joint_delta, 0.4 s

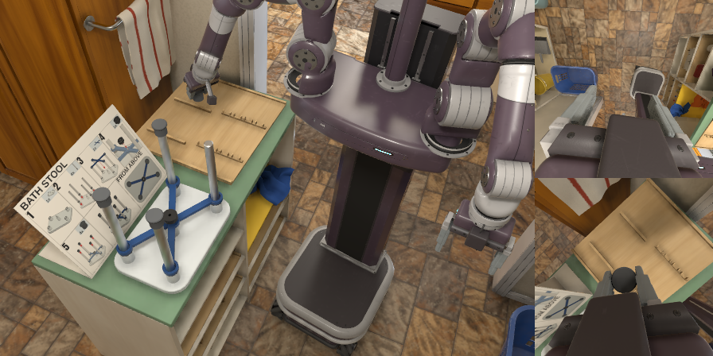R joints 78 -1 89 72 -99 16 134, 77 -566 1035, -19 -44 -88, -90 43 -1, 40. L joints 25 -9 40 105 -3 41 -22, 342 325 1222, 4 6 -100, 1 -100 -6, 94. Torso joints 916. Base. Camera 961 235 2051, -54 -33 -78, -53 85 1

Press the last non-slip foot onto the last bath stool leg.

R289377408726686564517460 L501500499500502501498500 B500500500
